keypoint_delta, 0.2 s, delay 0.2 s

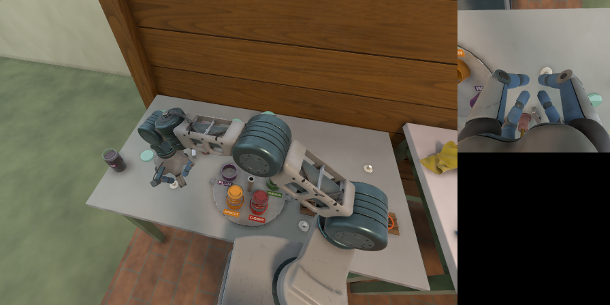R -184 666 357, 1 100 0, -52 1 86, 30, tips 0 -25 157, 25 0 158, 0 24 158, -25 0 157. Base. Camera 758, 0 82 57, 100 0 0

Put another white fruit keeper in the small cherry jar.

R466537509496500505500499496t500500500i500500500m500500500r500500500 B500500500
